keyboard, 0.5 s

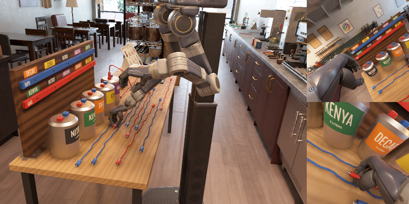R -198 718 1388, -9 99 -13, -97 -6 25, 11, tips 14 32 124, 21 58 126, 4 58 125, -13 54 122, -27 54 109. L -79 339 992, -41 88 26, 82 48 -31, 26, tips 15 -26 125, 21 -67 125, 4 -68 125, -12 -68 121, -28 -70 109. Base. Camera 734, 2 37 93, 100 -4 0

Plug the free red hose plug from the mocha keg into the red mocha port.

R> d26 r68 w16 k4 e3 l1 x11 thumb -1 -5 4 index 1 4 2 middle 0 1 1 ring 1 -2 0 little 0 -1 0 L> a1
